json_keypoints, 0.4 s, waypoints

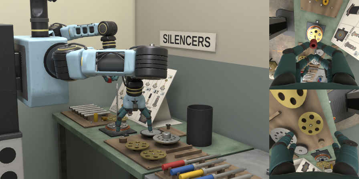R 355 -146 94, 8 17 -98, -89 45 0, 105, tips 19 -61 131, 19 61 131, -19 61 131, -19 -61 131. L 413 143 235, 2 -13 -99, 98 18 0, 14, tips 19 13 131, 19 -17 131, -19 -7 128, -19 6 128. Base. Camera -359 -1374 502, 50 85 -18, 86 -51 0
{"right": {"points": [345.3, -166.6, 211.5, 411.3, -174.4, 93.6, 299.6, -117.6, 93.9], "thumb": [18.6, -60.7, 131.4], "index": [18.6, 60.8, 131.2], "middle": [-18.6, 61.0, 131.2], "ring": [-18.6, -61.0, 130.9]}, "left": {"points": [409.9, 158.3, 353.6, 429.4, 145.8, 234.7, 395.7, 139.6, 234.7], "thumb": [18.6, 13.5, 131.2], "index": [18.6, -17.0, 131.3], "middle": [-18.6, -6.8, 128.3], "ring": [-18.6, 6.1, 128.3]}, "base": [0.0, 0.0, 0.000]}

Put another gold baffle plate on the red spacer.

{"right": {"points": [345.5, -199.0, 189.3, 408.8, -210.5, 70.0, 295.1, -156.4, 71.0], "thumb": [18.6, -60.9, 131.3], "index": [18.6, 60.4, 131.9], "middle": [-18.6, 61.8, 130.6], "ring": [-18.6, -61.1, 130.8]}, "left": {"points": [423.3, 113.8, 365.6, 435.9, 99.2, 246.7, 416.3, 95.6, 246.8], "thumb": [18.6, 4.9, 128.2], "index": [18.6, -3.5, 126.3], "middle": [-18.6, -3.4, 126.9], "ring": [-18.6, 3.0, 127.1]}}
